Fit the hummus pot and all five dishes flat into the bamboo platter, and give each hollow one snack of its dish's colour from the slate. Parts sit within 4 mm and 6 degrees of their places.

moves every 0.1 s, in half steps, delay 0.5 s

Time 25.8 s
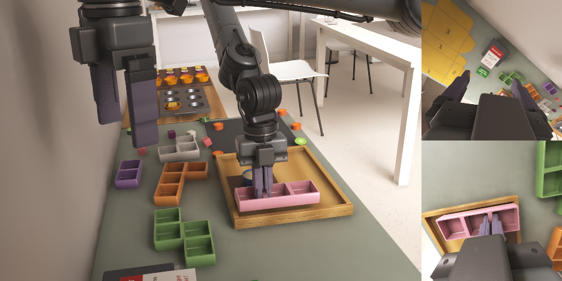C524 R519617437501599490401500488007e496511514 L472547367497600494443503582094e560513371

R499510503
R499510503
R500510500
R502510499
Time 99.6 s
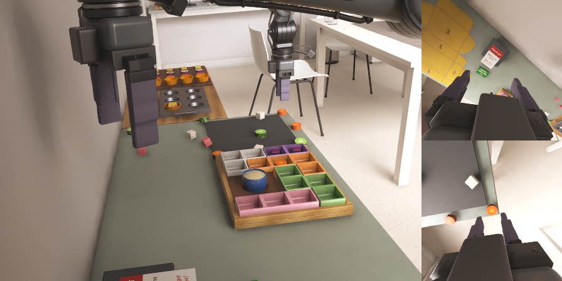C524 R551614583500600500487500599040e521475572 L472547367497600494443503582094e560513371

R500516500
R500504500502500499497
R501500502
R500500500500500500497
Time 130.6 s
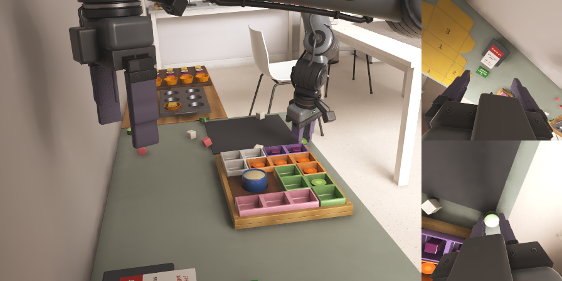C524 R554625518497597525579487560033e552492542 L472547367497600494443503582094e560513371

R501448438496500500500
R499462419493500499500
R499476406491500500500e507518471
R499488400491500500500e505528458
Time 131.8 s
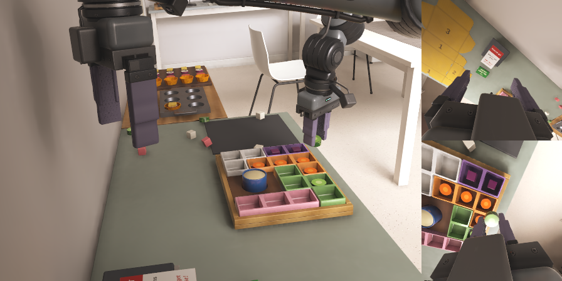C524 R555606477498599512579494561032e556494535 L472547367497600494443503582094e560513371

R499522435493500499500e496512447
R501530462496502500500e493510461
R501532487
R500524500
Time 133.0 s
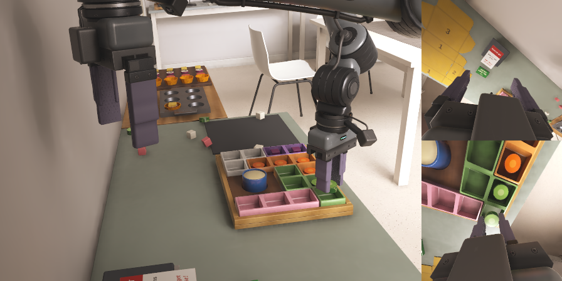C524 R554615441500600500579500561032e555503507 L472547367497600494443503582094e560513371

R500514500
R500514500500500500507
R500510500
hold
hold
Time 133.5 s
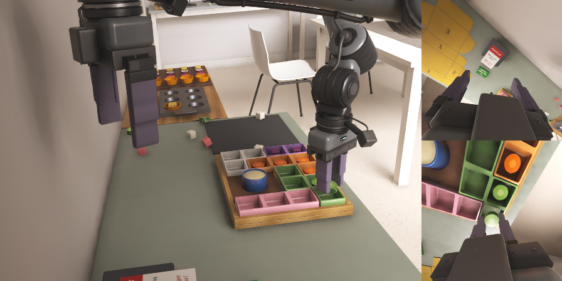C524 R554616441500600500579500561032e555503506 L472547367497600494443503582094e560513371

hold
hold
R498486501
R497470503500500500505
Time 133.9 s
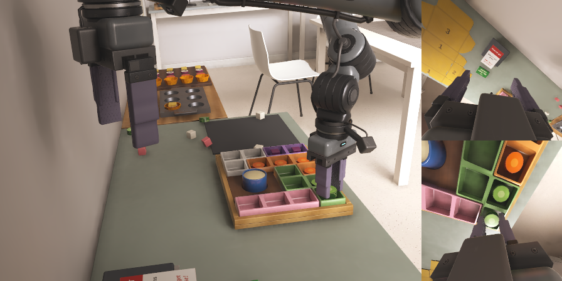C524 R554619442500600500579500561034e554503505 L472547367497600494443503582094e560513371

R491458519498500501500
R481452541497498499500
R470460564497498499500e496484588
R458476578496500500500e489480593
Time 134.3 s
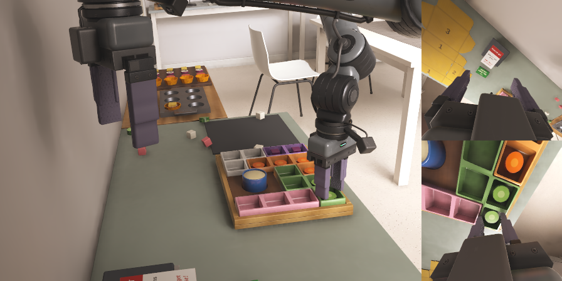C524 R554617441500600500579500561039e555503506 L472547367497600494443503582094e560513371

R454490589496500500500e489474593
R454496593496500500500e488470589
R452498594496500500500e486466585
R451500595496500500500e483462580
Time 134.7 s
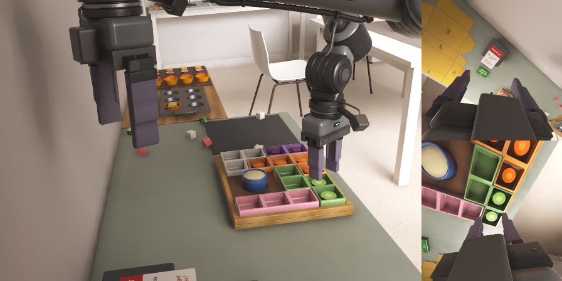C524 R551609448500600498579501562044e556501515 L472547367497600494443503582094e560513371

R451502595496500500500e480460573
R452500594493500499500e478460567
R452500594e474460564
R452500594496500500500e471464557
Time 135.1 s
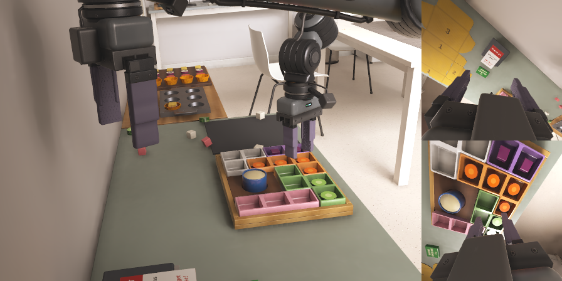C524 R541606467501600495579503562044e554496535 L472547367497600494443503582094e560513371

R452500592493500499500e467464554
R454500593e463466550
R453500596496500500500
R452500594496500500500
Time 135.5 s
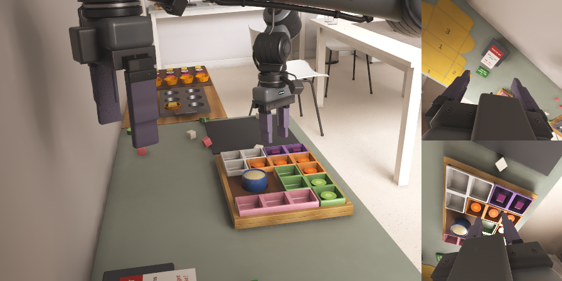C524 R529606491501600491579505562044e548485555 L472547367497600494443503582094e560513371

R452500594495500498500
R452502592495500498500
R452500594496500500500e453476528
R454500593496500500500
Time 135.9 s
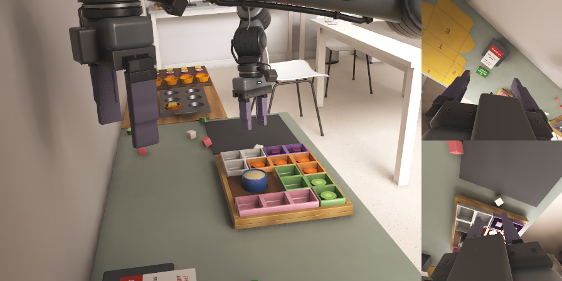C524 R520606509502599487579507561044e542479563 L472547367497600494443503582094e560513371

R452500594496500500500
R452500594495500498500
R452500594495500498500
R452500594496500500500
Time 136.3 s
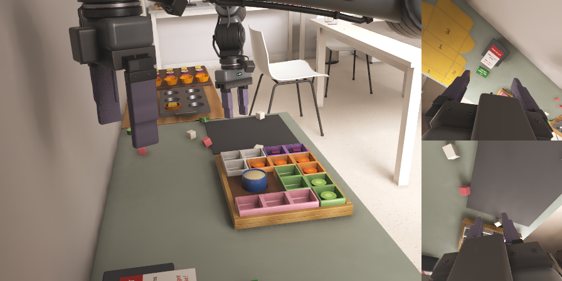C524 R509606530502599483579508561044e533472571 L472547367497600494443503582094e560513371

R455502590496500500500
R455506586496500500500
R459512575497500499500
R468520560497500499500
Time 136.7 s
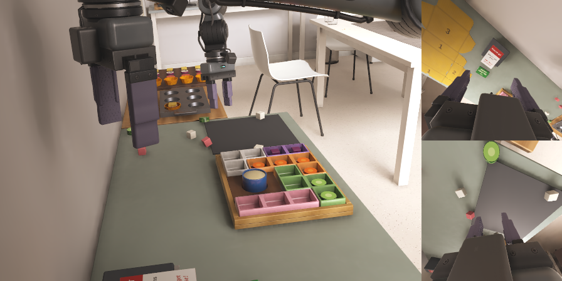C524 R498606551503598479579510561044e524468576 L472547367497600494443503582094e560513371

R481528535
R492534510
R499526498
R499512498
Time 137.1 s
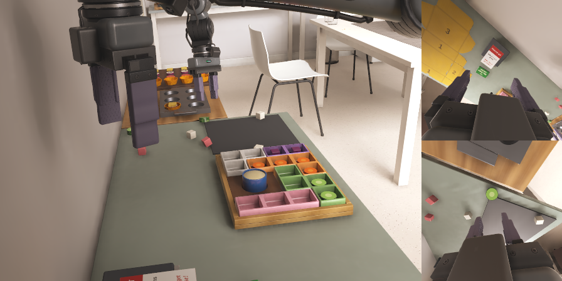C524 R487607573504597475579512560044e513471575 L472547367497600494443503582094e560513371

R501504502
R502502499
hold
hold
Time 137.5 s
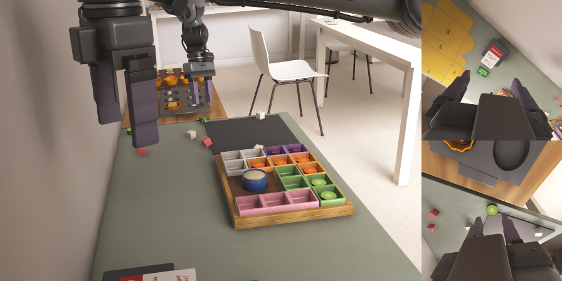C524 R484613577504597474579513560044e508479570 L472547367497600494443503582094e560513371

R502510499
R502522495
R503538488500498500500
R503546488501498502497
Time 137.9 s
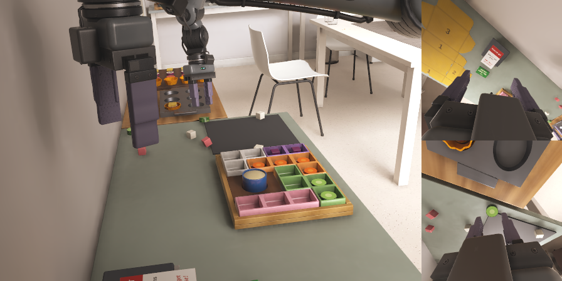C524 R485614577504597474579513560044e508480569 L472547367497600494443503582094e560513371

R504540489
R501528493500498500500
R499514498500498500496
hold
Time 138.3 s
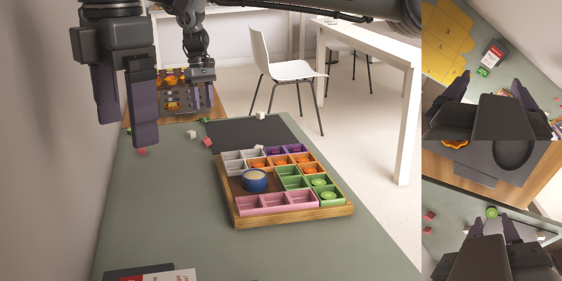C524 R485617576504597475579513560044e507482567 L472547367497600494443503582094e560513371

hold
hold
R500500500500500500497
R500500500
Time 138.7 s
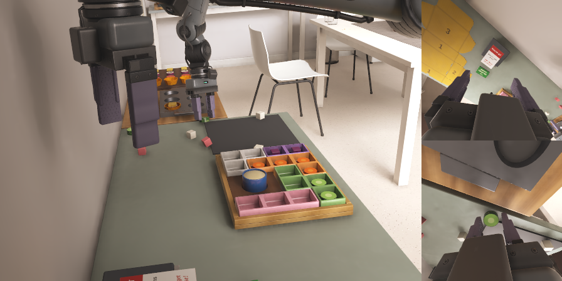C524 R485625574503597474578513561044e501491558 L472547367497600494443503582094e560513371

R500500500500500500497
hold
R500500500500500500497
hold
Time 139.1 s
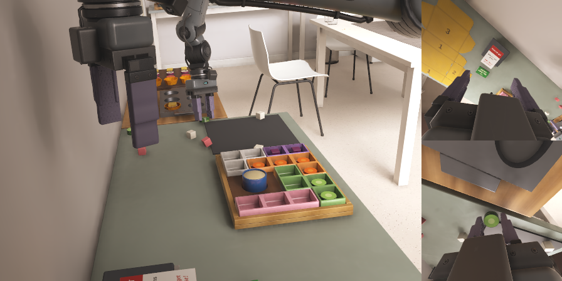C524 R485625574503597475578513561036e501492557 L472547367497600494443503582094e560513371

hold
R499488503
R501474506
R500454511
R502440505e538428564
R510436489503500501500
